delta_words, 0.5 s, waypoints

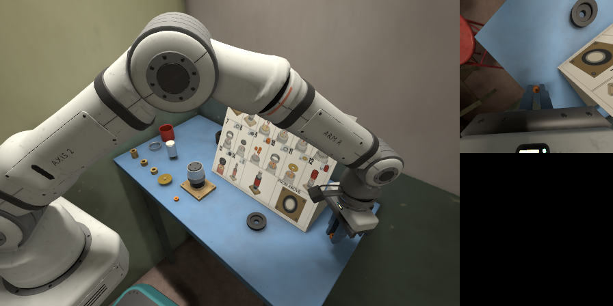R 228 518 325, -9 100 -2, -20 1 98, 13. Base. Camera 593, -2 63 78, 100 3 0

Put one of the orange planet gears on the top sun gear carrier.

R left 137 up 40 away 86 ccw 35 close 3 B500500500
